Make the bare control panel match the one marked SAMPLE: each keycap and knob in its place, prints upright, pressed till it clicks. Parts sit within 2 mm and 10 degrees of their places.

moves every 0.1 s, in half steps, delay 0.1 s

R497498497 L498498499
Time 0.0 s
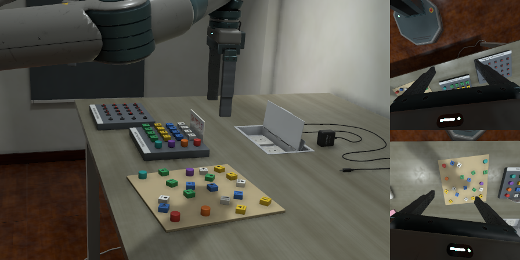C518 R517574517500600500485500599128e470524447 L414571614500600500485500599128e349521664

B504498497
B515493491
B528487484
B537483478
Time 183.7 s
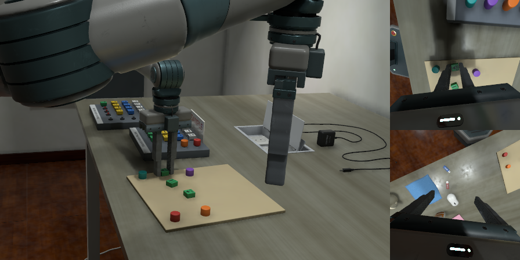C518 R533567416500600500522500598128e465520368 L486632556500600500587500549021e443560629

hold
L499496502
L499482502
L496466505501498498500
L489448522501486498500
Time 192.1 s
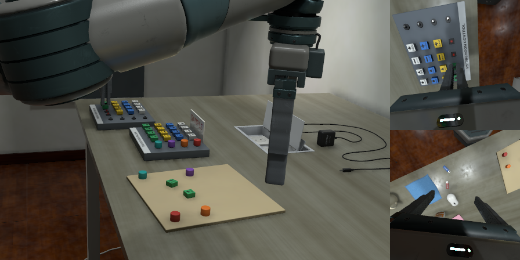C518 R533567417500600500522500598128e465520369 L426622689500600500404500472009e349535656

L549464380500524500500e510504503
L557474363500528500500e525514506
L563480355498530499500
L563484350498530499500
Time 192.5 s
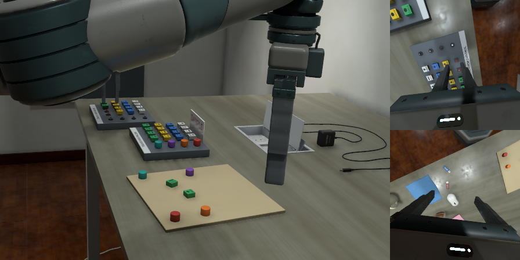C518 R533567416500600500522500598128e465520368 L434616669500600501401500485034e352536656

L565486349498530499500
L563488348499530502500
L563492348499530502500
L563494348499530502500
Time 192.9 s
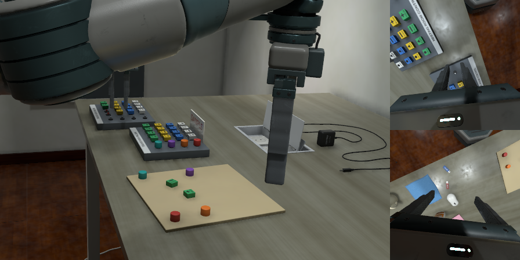C518 R533567416500600500522500598128e465520368 L446614644500600501400500503034e364539658

L564494346498530499500
L566496347498530499500
L565496349498530499500
L565498349497530500500e649528476
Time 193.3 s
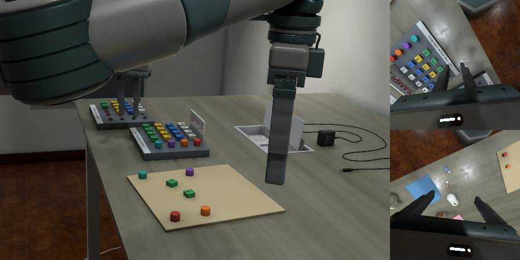C518 R533567416500600500522500598128e465520368 L457614619500600501402500520034e384544657

L563500348497530500500e655524465
L564502346500530500500
L564502346500530500500
L563504348498530499500
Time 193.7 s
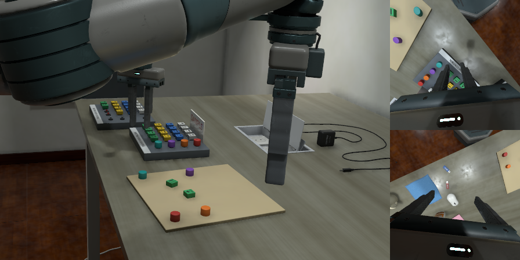C518 R533567416500600500522500598128e465520368 L468614594500600501407499537034e411548651

L565506349498530499500
L562508349498530499500e649520409
L562512349498530499500
L562514352498530499500
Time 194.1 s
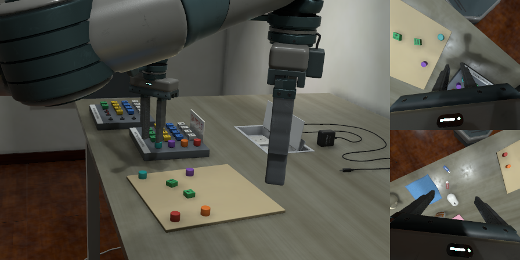C518 R533567416500600500522500598128e465520368 L479616568500600501415499553034e436552637

L559518360498530499500
L552524376498526499500
L542532397500522497500
L526536432500518497500
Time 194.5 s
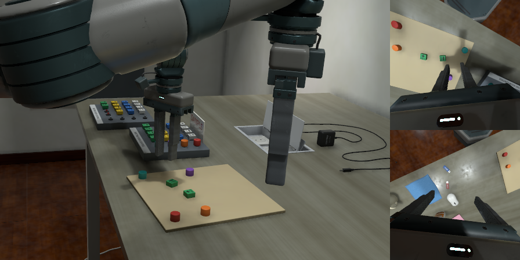C518 R533567416500600500522500598128e465520368 L489619546499600500425499566034e453556620

L513536462498512499500
L505528486
L500518497
hold
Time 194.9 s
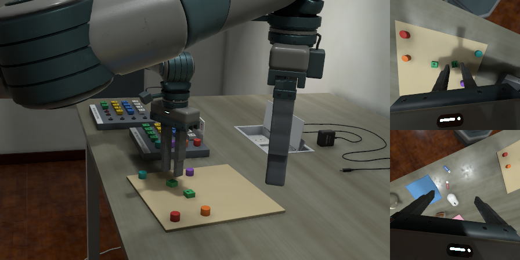C518 R533567416500600500522500598128e465520368 L492625539500600500429500571034e456559616

hold
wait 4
L499500502
L498500503
hold
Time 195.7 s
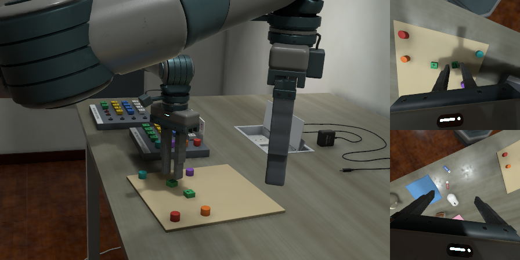C518 R533567416500600500522500598128e465520368 L492626539500600500429500571034e456560616

hold
hold
L500510500500502500500
L502522501
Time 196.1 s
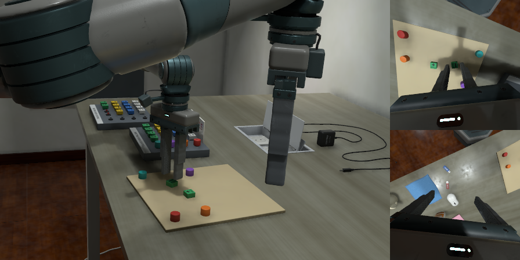C518 R533567416500600500522500598128e465520368 L492626539500600500430500571034e455560616

L499530502
L499530502
L499522502
hold
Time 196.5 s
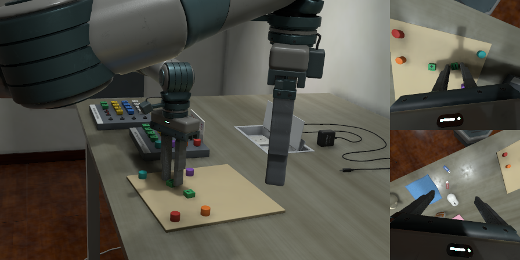C518 R533567416500600500522500598128e465520368 L492631539500600500430500571034e455563616

L497504500
L497500500501500498466
Le502494497
hold
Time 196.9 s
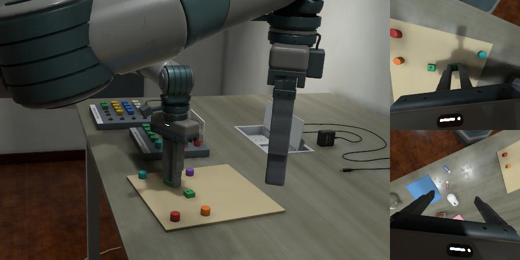C518 R533567416500600500522500598128e465520368 L492632539500600500430500571021e455563616

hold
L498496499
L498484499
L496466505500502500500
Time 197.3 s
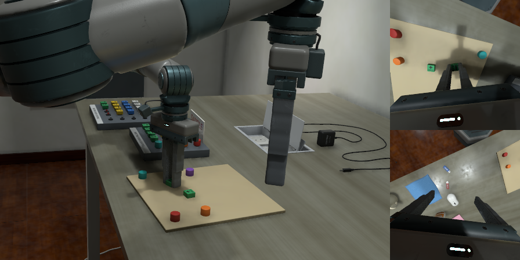C518 R533567416500600500522500598128e465520368 L492632539500600500430500571021e455562616

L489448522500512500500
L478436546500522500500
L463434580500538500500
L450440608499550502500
